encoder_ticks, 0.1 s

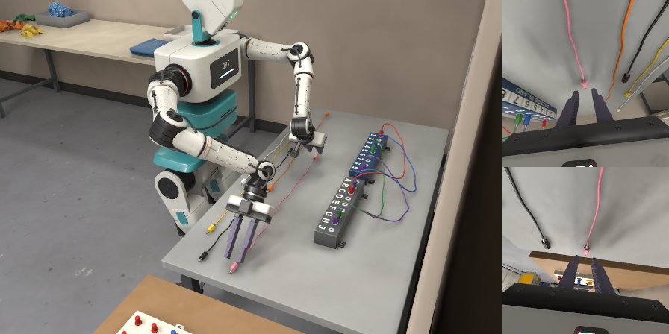R joints 93 56 -124 94 56 -90 -42, 450 -530 45, -1 -71 -71, 100 -2 0, 32. L joints 95 -5 -128 74 95 -98 -15, 453 149 46, 1 70 -71, -100 1 0, 32. Torso joints 382. Base. Camera 934 -1354 923, -39 76 -52, 90 44 -2
3108,2680,634,3112,2689,1021,1573,32,3123,1990,588,2893,3124,937,1879,32,382,0,0,2048

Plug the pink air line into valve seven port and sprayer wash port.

3087,2674,632,3102,2678,1039,1579,24,3103,1985,581,2878,3113,945,1880,24,382,0,0,2048
